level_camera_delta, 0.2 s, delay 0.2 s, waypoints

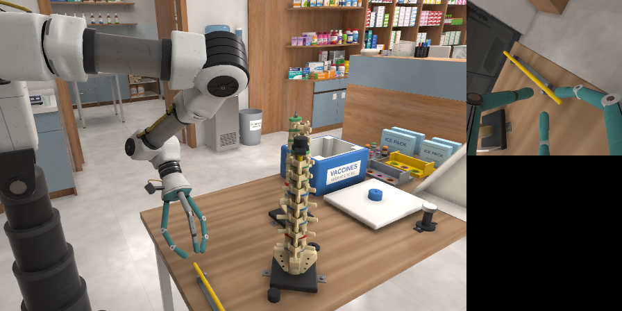R -110 501 646, 32 71 -63, -32 71 63, 37, tips 0 -25 200, 21 12 200, -21 12 200. Base. Camera 566, -1 36 93, 100 3 0

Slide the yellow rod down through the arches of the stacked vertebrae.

R500504499501500500499t500500500i500500500m500500499 B500500500
